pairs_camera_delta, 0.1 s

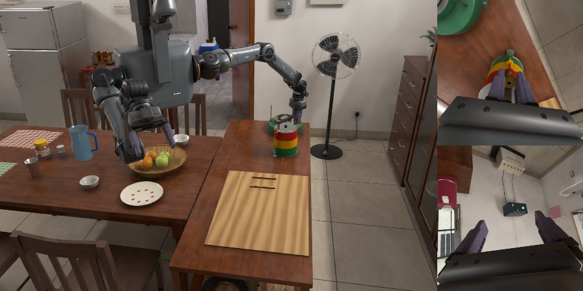R -186 6 1141, 37 86 -34, 89 -23 38, 94. L 470 -162 2323, 3 89 46, 60 35 -72, 23. Base. Camera 1144, -3 -89 -46

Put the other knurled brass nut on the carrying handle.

R: position x=+0 y=+0 z=-1 | L: position x=-2 y=+4 z=-1 rotation rx=+0.2 ry=+0.1 rz=-0.3 grip=-23
